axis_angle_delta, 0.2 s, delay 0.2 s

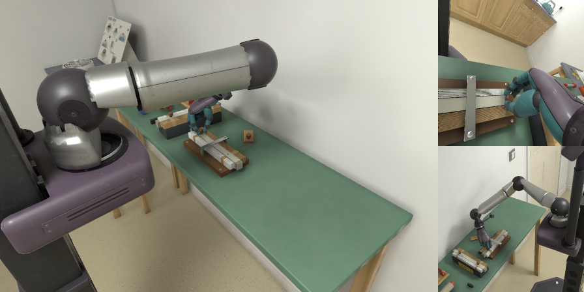R 468 219 67, -2 1 -100, -82 58 3, 9, tips 13 35 124, 24 57 125, 6 60 125, -10 43 56, -22 42 51. Base. Camera -29 -531 594, 50 66 -56, 77 -63 -5

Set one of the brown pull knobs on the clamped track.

position: -0.1 0.1 0.0; rotation: -0.09 -0.30 0.95 3.7; gripper: 1.3; thumb: -0.1 -0.3 0.0; index: -0.1 0.4 0.0; middle: 0.0 0.3 0.0; ring: 0.0 -0.1 0.0; little: 0.0 0.0 0.0
base: 0.0 0.0 0.0
